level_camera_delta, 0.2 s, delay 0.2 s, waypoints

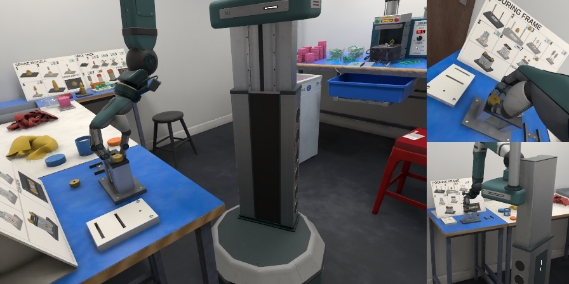R -257 256 577, 7 98 -18, -87 -3 -50, 14, tips 5 32 123, 21 62 125, 4 61 125. Base. Camera 1164, -4 39 92, 99 10 0

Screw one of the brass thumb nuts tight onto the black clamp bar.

R499500502491512496486t522535484i499476489m501488495 B500500500
